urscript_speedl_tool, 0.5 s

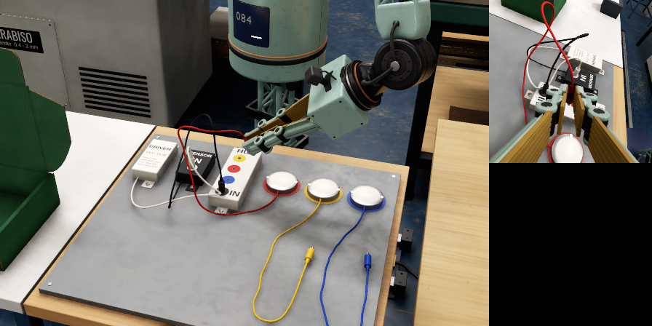R 17 721 1068, -73 63 25, 16 -20 97, 11. Base. Camera 853, -1 59 81, 100 1 0

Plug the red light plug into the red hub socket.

speedl(in_tool([-0.047, 0.037, 0.116, -0.20, 0.38, 0.57]), a=5)
rq_move(255)
set_base([0.000, 0.000, 0.000])
